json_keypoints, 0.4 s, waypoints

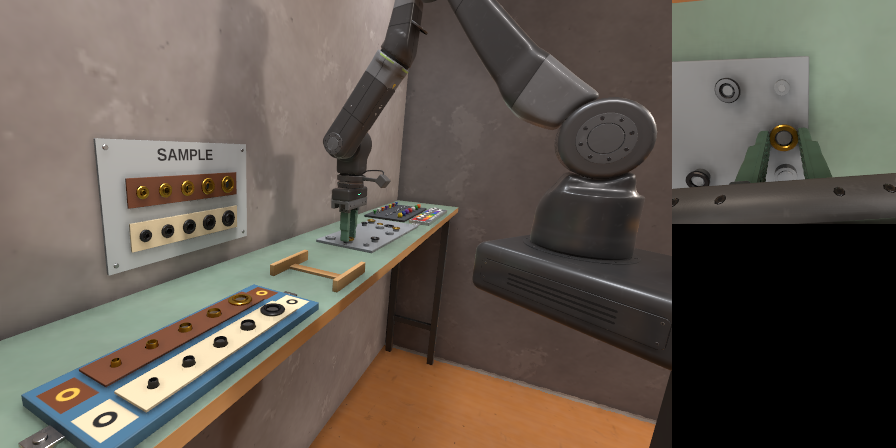R 500 179 28, 0 0 -100, -52 85 0, 29. Base. Camera -217 654 244, 83 -51 -22, -51 -86 5
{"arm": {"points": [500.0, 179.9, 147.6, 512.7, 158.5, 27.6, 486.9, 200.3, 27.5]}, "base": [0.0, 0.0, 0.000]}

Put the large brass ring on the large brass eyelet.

{"arm": {"points": [484.3, 202.3, 176.6, 489.5, 193.1, 56.6, 478.8, 210.5, 56.6]}, "base": [0.1, -0.2, 0.000]}
